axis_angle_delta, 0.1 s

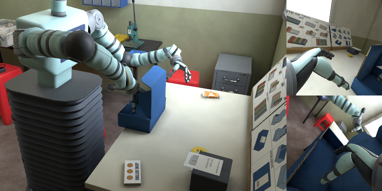R 437 -21 850, 15 -1 -99, 23 97 2, 81, tips 12 -10 103, 17 86 105, 4 90 105. L 542 208 906, -10 -85 -51, -97 20 -13, 81, tips 13 11 103, 18 -89 104, 4 -90 106. Base. Camera 802 -1000 1462, -30 83 -47, 94 35 2

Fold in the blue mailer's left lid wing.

right position: -0.1 0.0 -4.3; rotation: 0.77 -0.62 -0.15 0.3; thumb: 0.0 0.0 0.0; index: 0.0 0.3 -0.1; middle: 0.0 0.0 0.1
left position: 2.0 -1.4 -0.2; rotation: -0.58 0.52 0.63 8.8; gripper: 8.0; thumb: 0.0 -0.1 0.1; index: 0.0 0.0 0.0; middle: 0.0 0.0 0.0
base: 0.0 0.0 0.0
